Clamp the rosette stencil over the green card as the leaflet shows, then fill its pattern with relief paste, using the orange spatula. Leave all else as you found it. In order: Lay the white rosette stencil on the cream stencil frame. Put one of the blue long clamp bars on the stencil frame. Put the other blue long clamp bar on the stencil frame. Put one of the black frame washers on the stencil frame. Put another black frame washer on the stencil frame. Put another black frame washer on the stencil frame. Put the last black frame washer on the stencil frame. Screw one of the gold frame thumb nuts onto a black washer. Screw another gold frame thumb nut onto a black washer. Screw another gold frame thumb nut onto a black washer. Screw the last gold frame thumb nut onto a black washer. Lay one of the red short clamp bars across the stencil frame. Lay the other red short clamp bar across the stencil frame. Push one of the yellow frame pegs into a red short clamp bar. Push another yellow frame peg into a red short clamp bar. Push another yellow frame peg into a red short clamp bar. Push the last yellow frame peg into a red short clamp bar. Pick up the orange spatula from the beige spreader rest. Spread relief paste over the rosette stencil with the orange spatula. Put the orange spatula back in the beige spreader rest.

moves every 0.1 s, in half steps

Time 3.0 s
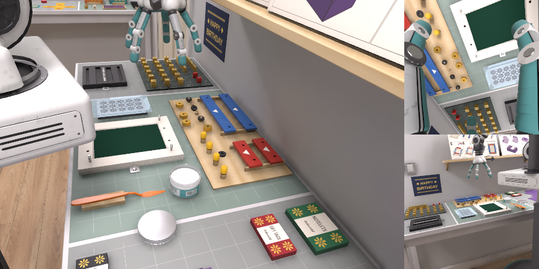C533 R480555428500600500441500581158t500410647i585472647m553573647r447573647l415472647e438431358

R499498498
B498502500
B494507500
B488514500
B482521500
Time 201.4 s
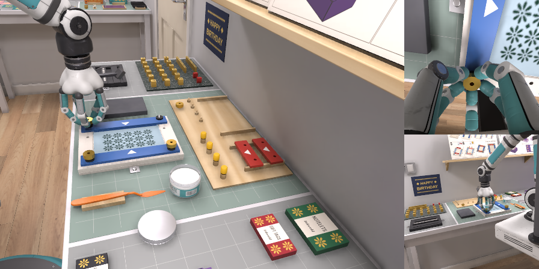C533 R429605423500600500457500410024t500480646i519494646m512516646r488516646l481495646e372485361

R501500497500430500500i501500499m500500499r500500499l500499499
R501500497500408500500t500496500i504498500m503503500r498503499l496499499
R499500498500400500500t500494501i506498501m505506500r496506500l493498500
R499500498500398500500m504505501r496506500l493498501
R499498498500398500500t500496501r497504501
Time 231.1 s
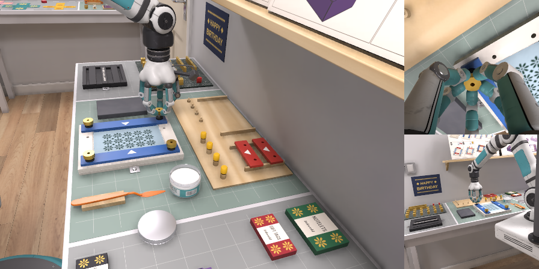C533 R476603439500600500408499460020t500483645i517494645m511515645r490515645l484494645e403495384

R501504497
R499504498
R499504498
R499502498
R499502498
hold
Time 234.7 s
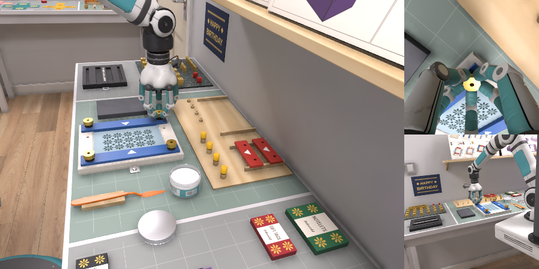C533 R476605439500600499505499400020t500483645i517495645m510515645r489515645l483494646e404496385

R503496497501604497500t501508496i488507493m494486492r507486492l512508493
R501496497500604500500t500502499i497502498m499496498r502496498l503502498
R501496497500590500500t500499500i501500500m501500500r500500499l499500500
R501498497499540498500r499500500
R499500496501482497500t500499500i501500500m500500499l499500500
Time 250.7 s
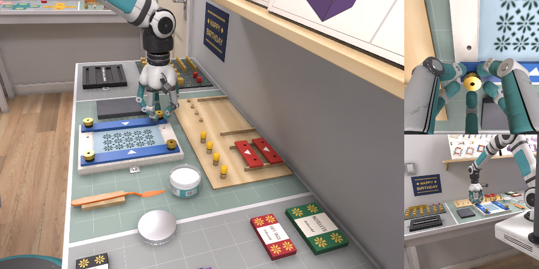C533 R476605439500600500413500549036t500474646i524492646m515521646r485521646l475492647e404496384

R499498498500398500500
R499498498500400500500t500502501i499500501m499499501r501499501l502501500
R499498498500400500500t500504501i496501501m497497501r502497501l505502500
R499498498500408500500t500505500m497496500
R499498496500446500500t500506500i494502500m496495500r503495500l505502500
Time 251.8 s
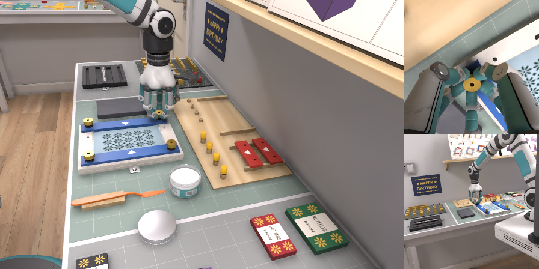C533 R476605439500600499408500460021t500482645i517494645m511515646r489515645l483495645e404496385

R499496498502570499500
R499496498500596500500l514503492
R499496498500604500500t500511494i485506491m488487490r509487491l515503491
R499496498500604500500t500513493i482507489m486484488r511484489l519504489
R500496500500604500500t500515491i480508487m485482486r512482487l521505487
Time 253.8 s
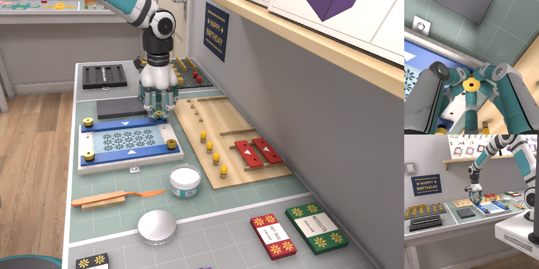C533 R476606439500600500597500475020t500482645i516494645m510514646r489514645l483494645e404496385

R501496497499604498500
R501496497499604498500
R499496498502604499500
R499494498502604499500
R499494498500604500500
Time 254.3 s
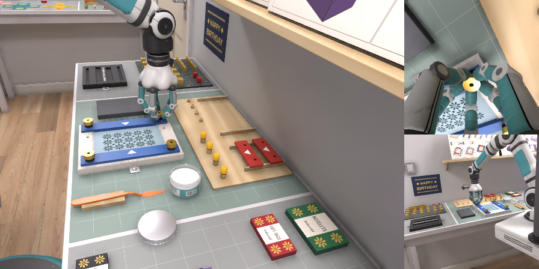C533 R476606439500600500532500405020t500482645i516495645m510515646r489514646l483494645e404496385

R499496498500604500500
R499496498499604498500t500509495i488505493m491489493r509490493l514503493
R499494498499604498500t500502499i498501499m498498499r502498499l502501499
R499496498500578500500t500499500i501500500m500501500r499500500l499500500
R499496498500498500500r499500500
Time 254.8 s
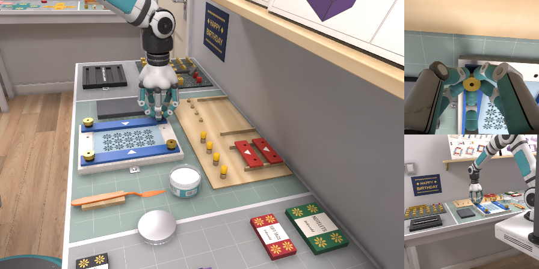C533 R476605439500600500445500417023t500481646i518494646m512516647r488516646l481495646e404496385

R499496498500428500500t500499499i500500499m500500499r499500499l500499499
R499498498500400500500i500500499m500500499l500499499
R499498498500396500500t500496500i503498500m503502499r499503499l496499500
R499498498501396502500t500495501i506498501m504504500r498505500l494499501
R499498498501396502500t500495501r498506500
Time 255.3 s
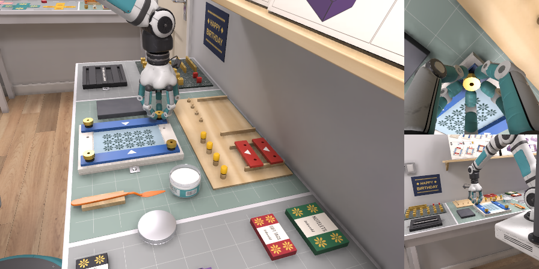C533 R476605439500600499526499403030t500477646i521493646m513519646r486518646l478493646e403496385

R499500496500396500500t500497501i504499501r499503501
R499500496500396500500t500498501
R499498498500396500500
R501498497501396502500t500499500
R499498498501396502500
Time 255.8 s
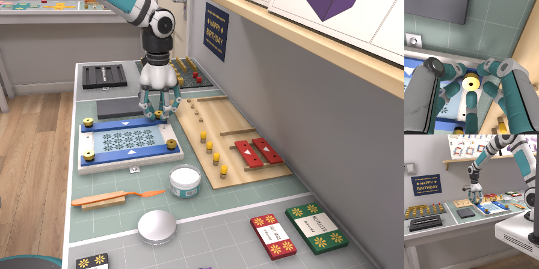C533 R476605439500600499595500469036t500474647i525492647m515521646r485521646l475492646e404496385

R499498498500396500500
R499498498500396500500
R499498498500396500500
R499498498501398502500
R499498496501398502500
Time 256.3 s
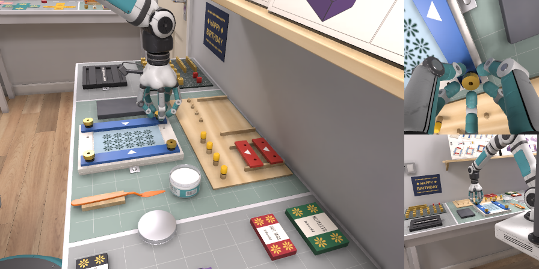C533 R476605439500600499578500562037t500474646i525492647m515521646r485521646l475492646e404496385

R499498496500396500500
R499498498502396499500
R499498498500396500500
R501498497500396500500
R499498498500396500500
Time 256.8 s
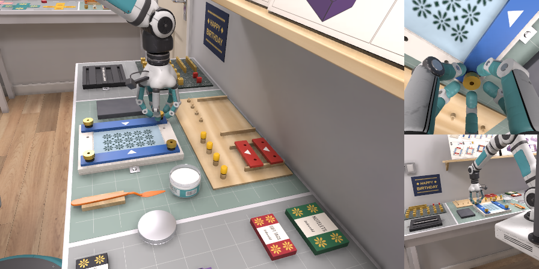C533 R476605439500600500491500600037t500474646i525492647m515521646r485521646l475492646e403496385

R499498498500396500500
R499498498500396500500
R499498498500396500500
R499498498500398500500
R499498498500398500500
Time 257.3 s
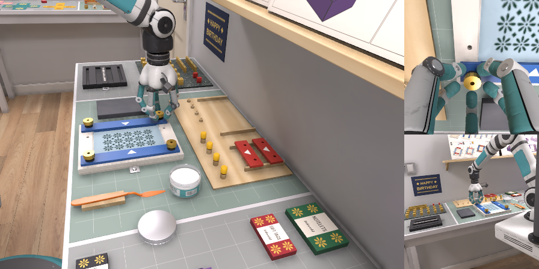C533 R476605439500600499412500547037t500474646i525492647m515521646r485521646l475492646e403496385

R499498498500396500500t500501500i499500500r501499500l501500500
R499498498501396502500t500505500i495501500m498497500r503496500l504501500
R499498496501398502500t500508500m496494500r505494500l508502500
R499500496502432499500t500505500i495502500m494492500r503496500l505501500
R499498498502474499500t500505500i495502500m497496500r503496500l505502500
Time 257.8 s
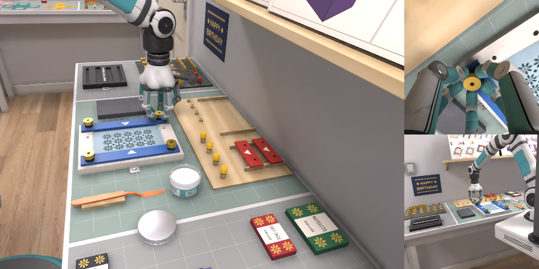C533 R476605439500600500407500462025t500480647i520493647m512517647r488517647l481493647e403496385

Rt500504500i495502500m500500499r502496500l504502500
Rt500505497i493502496m495493495r505493496l508503496
R499498498500504500500t500510493i485504490m490485490r510486490l515505490
R499498498500536500500t500511493i484505490m489484490r510485489l516505490
R499498498500576500500i485505491m490486491r509487490l515504491
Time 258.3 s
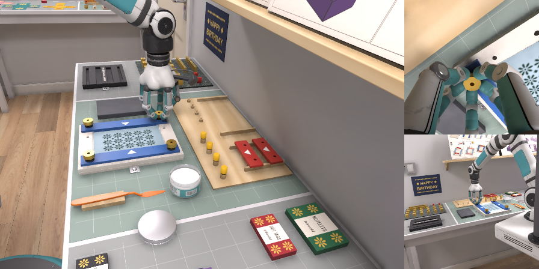C533 R476605439500600500404500471020t500482645i517493646m511515646r490515646l483495646e404496385

R501496497499596498500t500510495i486506491
R501496497499602498500t500512494i484507490m488485490r510485490l517504490
R499496498500602500500t500513493i482508488m487483488r511483488l519505488
R499496498500602500500t500515491i480509486m486481486r512482486l521506486
R499496498500602500500
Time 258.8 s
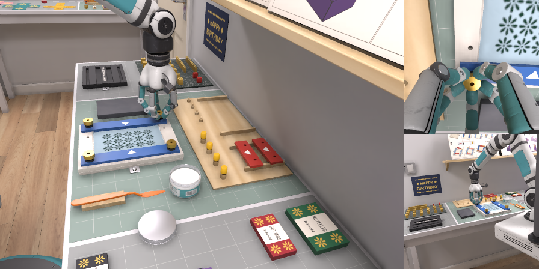C533 R476606439500600499420500561020t500482646i517494646m511515646r490515646l483495646e404496385

R499496498500602500500r512482487l521506487
R499496498500602500500
R499496498500602500500
R499496498500602500500
R499496498499602498500
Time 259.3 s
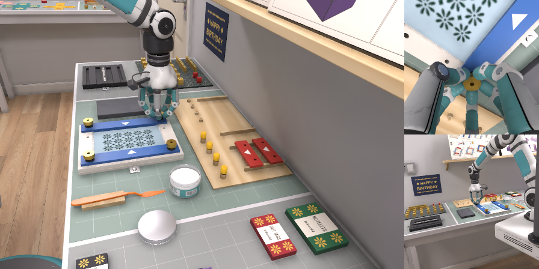C533 R476606439499600499505501600020t500482646i517494646m511515646r490514645l483495646e404496385

R500496500499604498500
R500496500502604499500i480510487l521505487
R500494500502602499500
R500494500500602500500
R500496500500602500500
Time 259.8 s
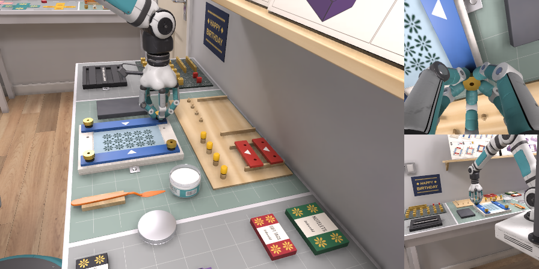C533 R476606439500600499586501552019t500482646i517494646m510515646r490514645l483494646e404496385

R500496500500602500500
R500494500501602497500
R500494500501602497500
R500494500500602500500i481511487m487482487r512482487
R502494499500604500500
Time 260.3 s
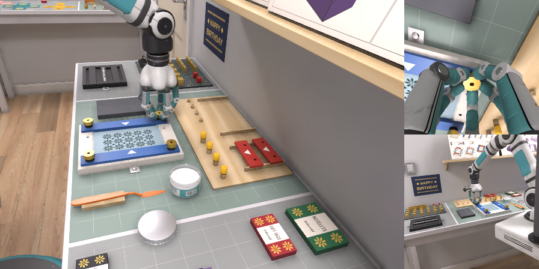C533 R475606439500600499591500459020t500483645i517493646m511514646r491515646l483494646e404496385

R502494499502604499500
R502494499501602497500i482513487m485484487r509480487l522504487
R502494499499602498500i483515487l522501487
R502494499500604500500i483516487m482485487r506478487l522499487
R501494497502604499500
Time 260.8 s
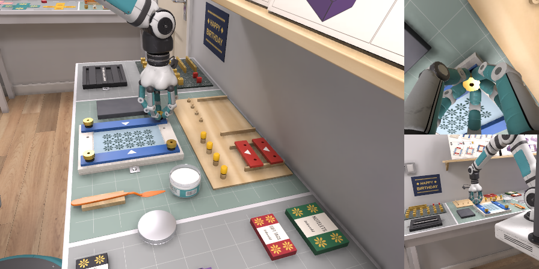C533 R476606439500600499518499402020t500483645i515493645m514510645r495518645l482500646e404496385

R499494498500604500500i485515488m480490488r503475487l525493486
R499496498500604500500i485516488m478492488r502474486l526490486
R499496498499602498500i485518488m476494488l526488486
R499494498499570498500
R496496499500530500500t501513492i487515489m475497488r499471485l525502484
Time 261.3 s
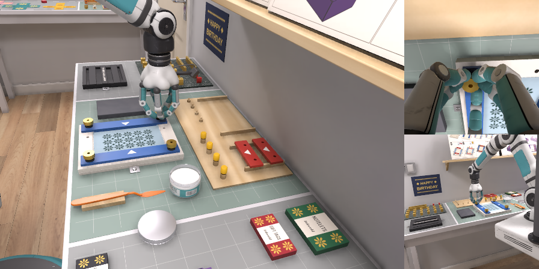C533 R477606438500600500437500423018t500484645i513496644m513508644r496519646l489485644e404496385

Ri492511493m480495489l515518488
R492496502i492504494m482494490l517518487
Rt500511494i493503495m484495492r504475486l515514489
Rt500505498i497501498m494497497r503491496l507506496
Rt500499500i499500500m499500500r499500500l500499500
